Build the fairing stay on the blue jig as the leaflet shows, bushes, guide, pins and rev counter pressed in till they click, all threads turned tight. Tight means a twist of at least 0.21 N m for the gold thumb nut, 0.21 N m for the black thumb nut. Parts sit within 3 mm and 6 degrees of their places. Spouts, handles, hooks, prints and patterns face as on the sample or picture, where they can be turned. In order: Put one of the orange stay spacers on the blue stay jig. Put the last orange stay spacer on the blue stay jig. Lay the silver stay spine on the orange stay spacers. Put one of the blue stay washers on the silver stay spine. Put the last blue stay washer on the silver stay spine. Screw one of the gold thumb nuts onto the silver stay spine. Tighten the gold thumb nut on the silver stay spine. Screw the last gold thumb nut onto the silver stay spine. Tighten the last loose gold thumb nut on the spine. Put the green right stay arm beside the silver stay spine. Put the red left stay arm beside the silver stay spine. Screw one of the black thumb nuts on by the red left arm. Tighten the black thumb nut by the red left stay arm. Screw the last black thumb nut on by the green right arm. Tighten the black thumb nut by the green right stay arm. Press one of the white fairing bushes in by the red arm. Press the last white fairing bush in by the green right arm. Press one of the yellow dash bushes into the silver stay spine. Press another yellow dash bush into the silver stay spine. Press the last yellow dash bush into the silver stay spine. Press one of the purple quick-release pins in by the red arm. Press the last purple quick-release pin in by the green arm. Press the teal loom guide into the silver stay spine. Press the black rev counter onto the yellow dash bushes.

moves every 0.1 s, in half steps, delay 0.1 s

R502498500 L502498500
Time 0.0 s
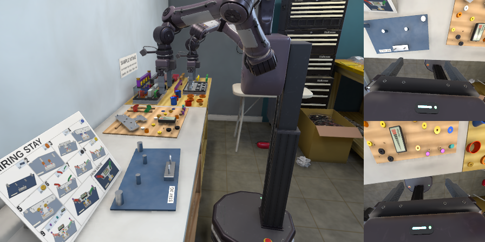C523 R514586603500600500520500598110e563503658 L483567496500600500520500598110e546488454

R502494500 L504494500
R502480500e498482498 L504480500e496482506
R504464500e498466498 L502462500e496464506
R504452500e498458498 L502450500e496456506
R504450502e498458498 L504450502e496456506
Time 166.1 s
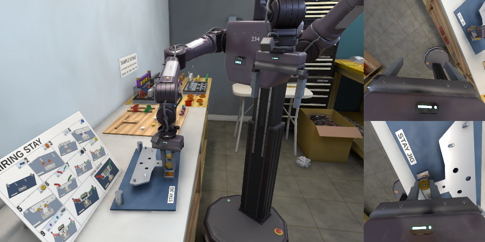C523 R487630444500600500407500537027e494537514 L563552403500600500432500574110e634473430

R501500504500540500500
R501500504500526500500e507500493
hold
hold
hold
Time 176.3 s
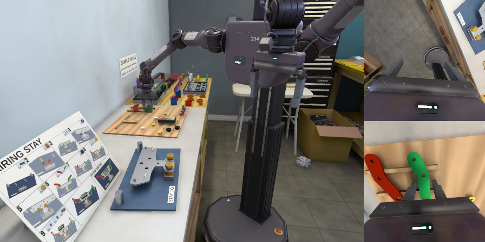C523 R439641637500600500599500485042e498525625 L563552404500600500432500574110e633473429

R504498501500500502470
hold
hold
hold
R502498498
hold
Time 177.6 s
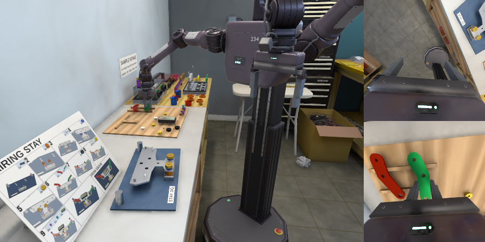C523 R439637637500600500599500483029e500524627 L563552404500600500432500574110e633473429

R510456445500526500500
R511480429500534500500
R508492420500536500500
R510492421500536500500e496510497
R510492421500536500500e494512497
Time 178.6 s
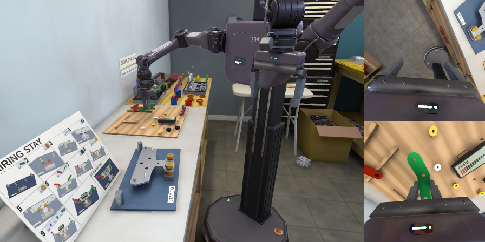C523 R443627598500600500570500429029e503524629 L563552404500600500432500574110e633473430

R512492423500536500500
R512492423500536500500
R512492423500536500500
R512492423500536500500
R510492421500536500500
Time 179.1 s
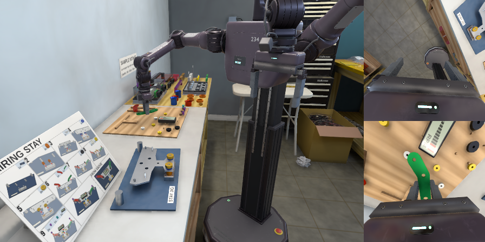C523 R446625576500600500542500409029e495525623 L563552404500600500432500574110e633473430

R510492423500536500500
R512492423500538500500
R512492423500538502500
R512492423500536502500e460496452
R512490423500536500500
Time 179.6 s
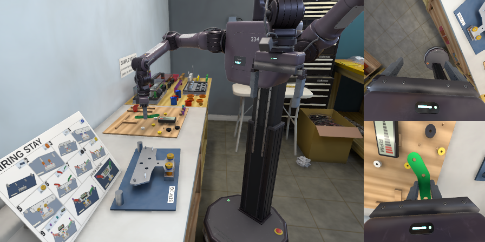C523 R448624555500600500508500400029e486526613 L563552404500600500432500574110e633473430

R510490423498536500500
R512494423500536500500
R512492423500538500500
R512490423500536500500
R510490423500536500500
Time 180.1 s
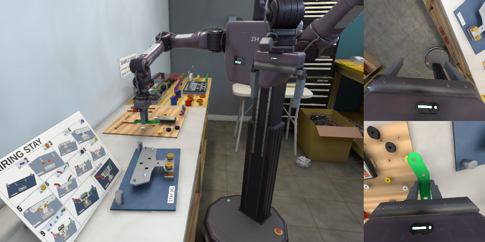C523 R450622533500600500474500404029e477526598 L563552404500600500432500574110e634473430

R510492423500536500500
R511494425500536500500
R512492423500536502500
R511496425500536502500e488502429
R509500424498536500500
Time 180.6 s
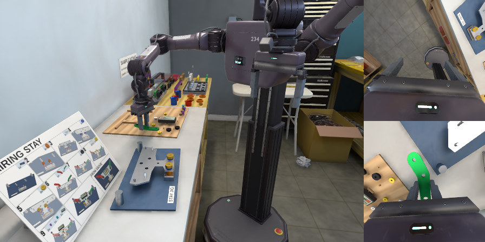C523 R453621512500600500443500418029e471528581 L563552404500600500432500574110e634473430

R509506424498536500500
R511512427500536500500
R509514437500530502500
R507512448500524502500
R506508469500516500500
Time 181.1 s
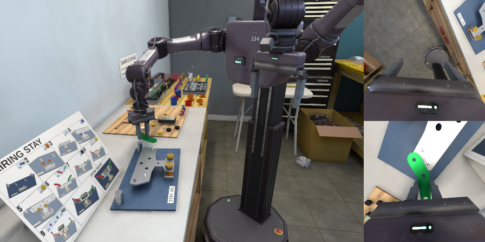C523 R455624492500600500420500440029e470531562 L563552403500600500432500574110e634473429

R505504483498510500500
R501500494
hold
R502498502500500500500
hold
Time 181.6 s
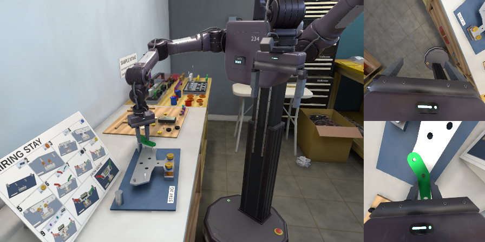C523 R455625488500600500416500446029e471532557 L563552404500600500432500574110e634473429

hold
hold
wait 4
R499498504
hold
hold
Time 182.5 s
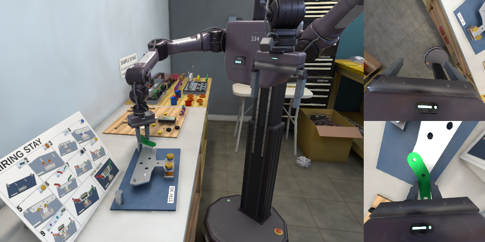C523 R455625488500600500416500446029e471532557 L563552404500600500432500574110e634473429

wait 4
R502500502
R499504504
R497508504500502500500
R499510504
R502510502
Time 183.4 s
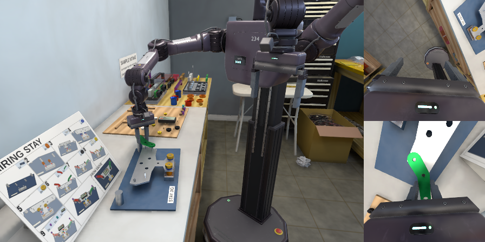C523 R454626489500600500416500446029e471533556 L563552404500600500432500574110e634473429

R502510502
R502508502
R502508502
R502510502
R502510502
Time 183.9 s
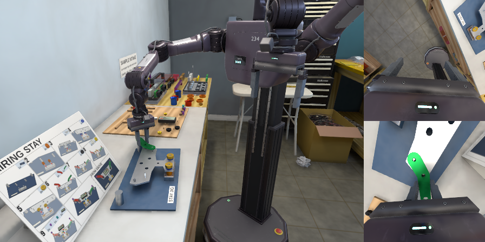C523 R454629489500600500416500446029e472534556 L563552404500600500432500574110e634473429

R502508502
R502510502
R502510502
R502508502
R502504502
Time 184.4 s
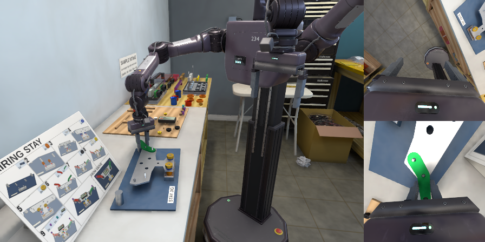C523 R454632489500600500416500446029e472536555 L563552404500600500432500574110e634473429

R502502502
hold
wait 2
R502500502500502500510
hold
hold
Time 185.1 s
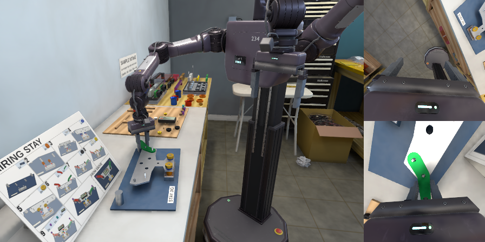C523 R454633489500600500415500447029e472536555 L563552404500600500432500574110e634473429

hold
R502496502
R504480503
R501464506500500500503
R495450526
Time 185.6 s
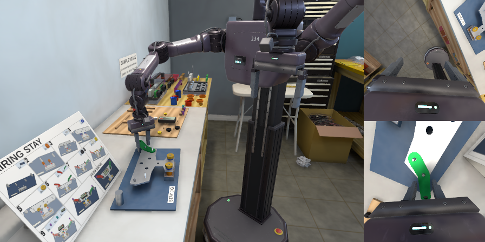C523 R454630489500600500415500447042e472535556 L563552403500600500432500574110e634473429

R489444551500502498500e489458539
R482462580500504500500e491452561
R478486600500506500500e497468575
R477500608500508498500
R475502607500506498500
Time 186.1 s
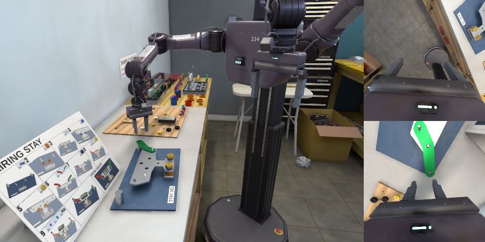C523 R450621507500600500413500450042e470526571 L563552404500600500432500574110e634473430

R475500605500506500500
R475500603502506500500
R477500604502506500500
R477498606500506500500
R477498606500506500500
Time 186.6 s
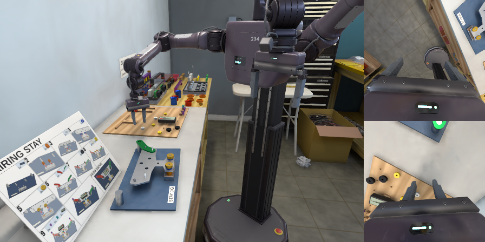C523 R443622536501600501410501455042e475525594 L563552404500600500432500574110e634473430

R477500604500506500500
R475500603500506500500
R475498603500506500500
R477498604502506500500
R477500604502508502500
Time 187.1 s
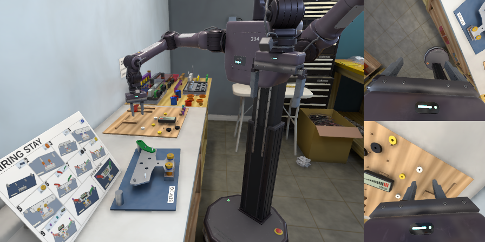C523 R435622565501600500408501461042e484525611 L563552404500600500432500574110e634473429

R477498604500508502500
R477498604500506500500
R477498604500506500500
R475498603502506500500
R475498603502506500500
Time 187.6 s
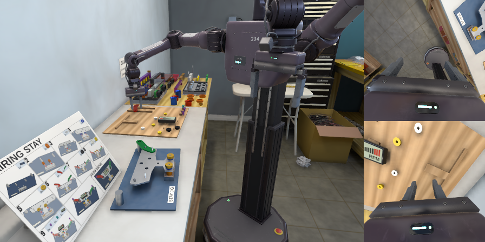C523 R428622594501600500406501467042e491525619 L563552404500600500432500574110e634473429

R477500604500506500500
R478502602500506502500
R478504602502506502500
R478508602502506500500
R478512598500506500500
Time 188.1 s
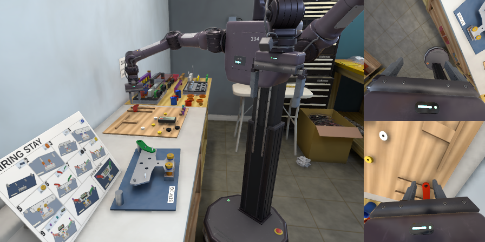C523 R421623623501600500404501472042e490525618 L563552404500600500432500574110e634473429

R481514586500506500500e454528439
R483514570502506502500e462538440
R487504549e476540453
R499504530e487534469
Re491522482
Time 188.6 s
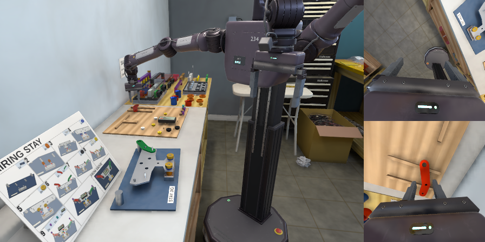C523 R416627641500600500403500476042e481534605 L562552404500600500432500574110e634473429

R504498503e497508493
R504498501e498502498
Re498500498
hold
hold
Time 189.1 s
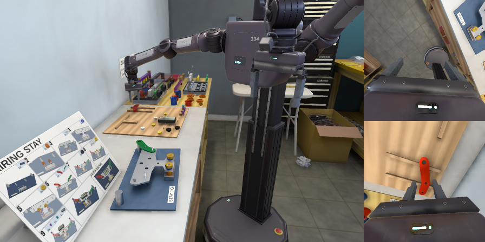C523 R416628643500600500403500476042e481536603 L563552404500600500432500574110e634473429

hold
hold
R507496497
R509496496
hold
hold
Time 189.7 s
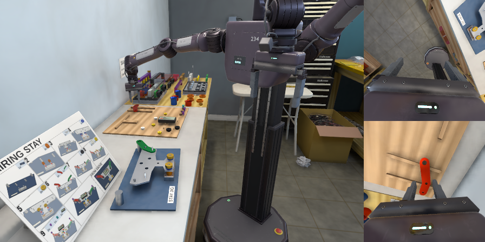C523 R416627642500600500403500476042e481535604 L563552404500600500432500574110e634473429

R504496499
hold
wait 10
R502510498
R500524500
R498538500
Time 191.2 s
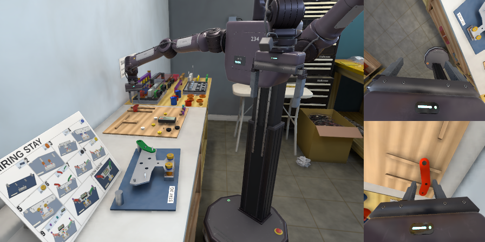C523 R416629642500600500403500476042e481535604 L563552404500600500432500574110e634473429

R498546500
R502542498
R504530499
R504518499
R504510499
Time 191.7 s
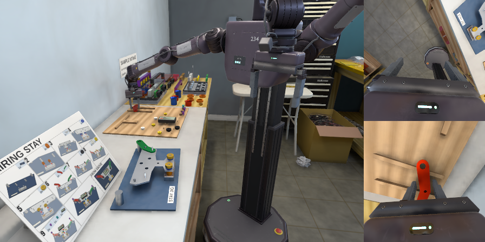C523 R415640642501600500403501476042e481545600 L563552404500600500432500574110e634473429

R502504498
hold
hold
R504496499498500500460
R504496499498500500460
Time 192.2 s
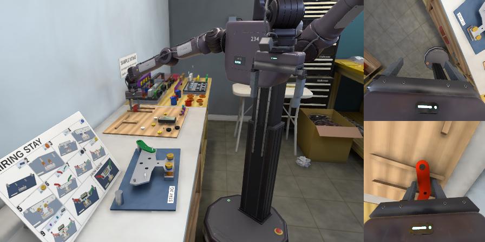C523 R415641642500600500403500476042e482547600 L563552404500600500432500574110e634473429

R506498499500500500460
hold
R504496499
R504496499500500500467
hold
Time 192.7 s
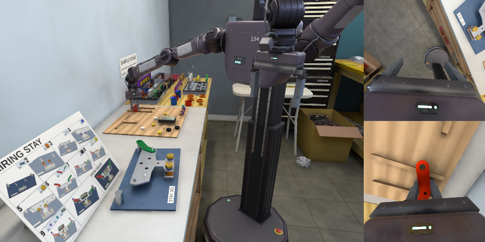C523 R415642642501600500403501476029e482547600 L563552404500600500432500574110e634473429

hold
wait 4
R504480499
R503460496502502502500
R508444477502504502500e492434521
R519440453500508500500
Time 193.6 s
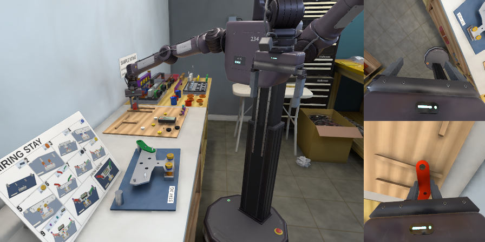C523 R415636642499600501403500477029e481544600 L563552404500600500432500574110e634473429

R530456422498510498500
R534474402498512498500
R529484395500514500500
R527488395500516500500
R527490393498516500500
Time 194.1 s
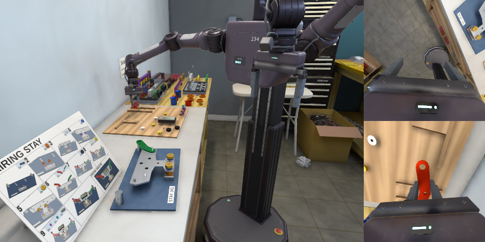C523 R421628618500600501401500488029e488527616 L563552404500600500432500574110e634473430

R529490395498516500500
R531488396500516500500
R531488396500516500500
R531490396498516500500
R529490397498516500500
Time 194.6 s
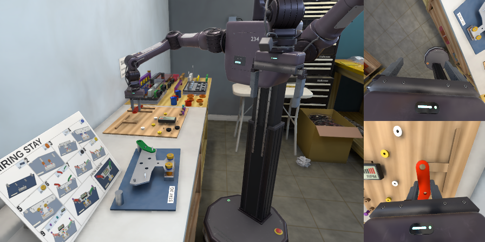C523 R429626589500600500400500504029e490525618 L563552404500600500432500574110e634473430

R529490397500514500500
R529490395500514500500
R529490395500516500500
R529488397500516500500
R529488397500516500500e466504449
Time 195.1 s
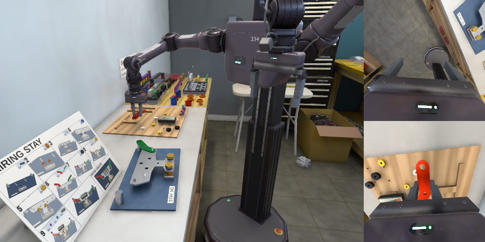C523 R436624561500600501402500518029e485527611 L563552404500600500432500574110e633473430

R530490398498516500500
R529488397498516500500
R530490398500514500500
R529490397500514500500
R529490397500516500500
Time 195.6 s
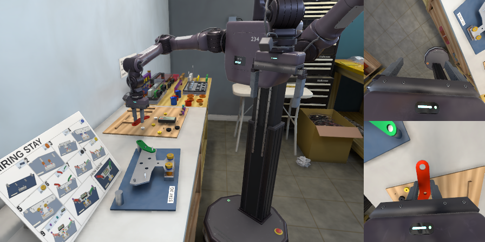C523 R443621532500600500405500532029e476529597 L563552404500600500432500574110e634473430

R530490398500516500500e473498410
R531490396500516500500e477480402
R529490397500516500500e483474400
R528494399500516500500e490474395
R528502399498516502500e498478396
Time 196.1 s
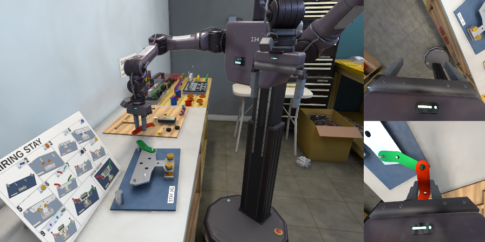C523 R451619504501600501412500547029e470527573 L563552404500600500432500574110e634473430

R526508403498514502500e506490397
R523512417500512500500e514506409
R520514434500510500500e514516423
R514510458500508500500e513512448
R509504475498504500500
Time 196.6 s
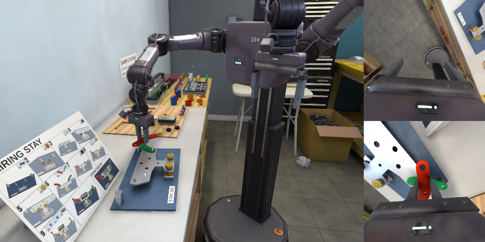C523 R456622480500600501418500557029e472526549 L563552403500600500432500574110e634473430

R504502491
hold
hold
hold
hold
hold
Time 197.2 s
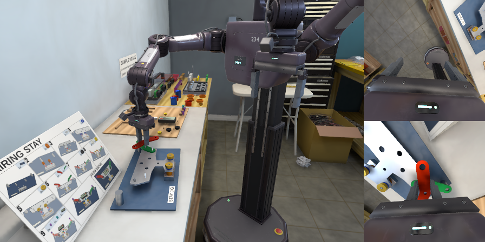C523 R457623478500600500418500558029e473526545 L563552403500600500432500574110e634473430

R501498504
R499500506
R499500506
hold
hold
hold
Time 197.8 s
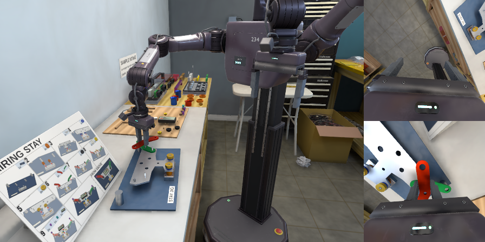C523 R457623479500600500418500558029e473526546 L563552404500600500432500574110e634473430

B503503500
B509509500
B518517500
R501500494 B526524500
B533531500
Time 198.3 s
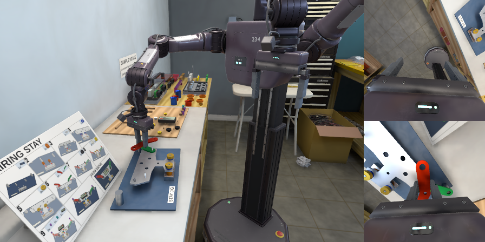C523 R456623473500600499418501558029e473527540 L562551398500600499432500574110e633473424

B538535500
B541538500
B542539501
B541539501
B539536500
